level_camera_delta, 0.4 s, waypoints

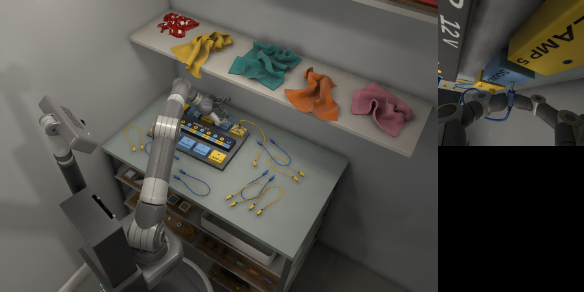R 43 1316 1373, 77 64 -5, 1 7 100, 6, tips 0 -17 157, 30 126 156, 0 12 160, -30 122 159. Base. Camera 1381, 0 74 67, 100 0 0

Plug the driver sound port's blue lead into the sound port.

R511502499500500500494t500505498i500500499m500490494r500500500 B500500500
